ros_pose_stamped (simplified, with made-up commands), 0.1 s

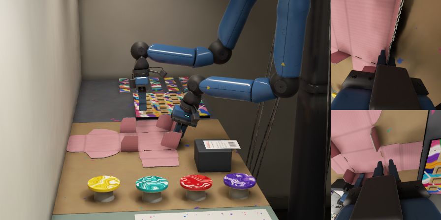R 520 -159 97, -3 17 -98, -5 -98 -17, 19. L 408 16 24, 32 -9 -94, -95 1 -32, 7. Base. Camera 652 1876 717, -10 -95 -30, -99 11 0
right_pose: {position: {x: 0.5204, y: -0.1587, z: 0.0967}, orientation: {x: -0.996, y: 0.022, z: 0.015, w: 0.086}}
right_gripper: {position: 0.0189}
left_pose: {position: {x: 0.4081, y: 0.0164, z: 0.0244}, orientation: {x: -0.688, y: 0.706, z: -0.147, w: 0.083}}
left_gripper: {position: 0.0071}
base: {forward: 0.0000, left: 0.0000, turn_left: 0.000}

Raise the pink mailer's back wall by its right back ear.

right_pose: {position: {x: 0.5702, y: -0.1454, z: 0.0961}, orientation: {x: -0.998, y: 0.018, z: 0.043, w: 0.043}}
right_gripper: {position: 0.0330}
left_pose: {position: {x: 0.4080, y: 0.0165, z: 0.0243}, orientation: {x: -0.689, y: 0.705, z: -0.146, w: 0.082}}
left_gripper: {position: 0.0000}
base: {forward: 0.0002, left: 0.0000, turn_left: 0.000}
